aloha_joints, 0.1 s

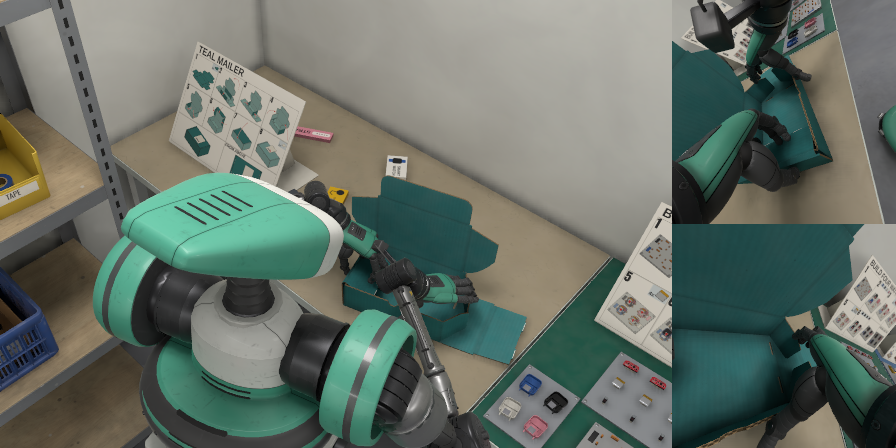R joints 23 27 -35 122 -8 -105 71, 464 -178 56, 8 -3 -100, 79 -61 8, 96, tips 15 -36 106, 21 128 109, 4 129 109, -12 129 106, -30 123 86. L joints 53 29 -53 97 72 -71 -30, 475 4 66, 0 0 -100, -17 98 -1, 42, tips 15 -17 124, 24 -73 126, 6 -75 125, -10 -40 66, -21 -39 59. Torso joints 253. Base. Camera -517 -415 1269, 64 31 -70, 44 -90 0
[0.929, 0.514, -0.931, 1.687, 1.260, -1.236, -0.532, 0.44, 0.015, -0.017, 0.124, 0.024, -0.073, 0.126, 0.006, -0.075, 0.125, -0.010, -0.040, 0.066, -0.021, -0.039, 0.059, 0.397, 0.476, -0.612, 2.127, -0.141, -1.830, 1.236, 1.00, 0.015, -0.036, 0.106, 0.021, 0.128, 0.109, 0.004, 0.129, 0.109, -0.012, 0.129, 0.106, -0.030, 0.123, 0.086, 0.253, 0.000, 0.000, 0.000]

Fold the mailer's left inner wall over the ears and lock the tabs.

[0.929, 0.507, -0.934, 1.647, 1.299, -1.245, -0.624, 0.28, 0.016, -0.030, 0.122, 0.023, -0.068, 0.125, 0.006, -0.069, 0.123, -0.010, -0.041, 0.064, -0.021, -0.039, 0.057, 0.397, 0.471, -0.599, 2.112, -0.112, -1.826, 1.228, 1.00, 0.015, -0.036, 0.107, 0.021, 0.128, 0.109, 0.005, 0.122, 0.114, -0.012, 0.129, 0.106, -0.030, 0.123, 0.086, 0.253, 0.000, 0.000, 0.000]
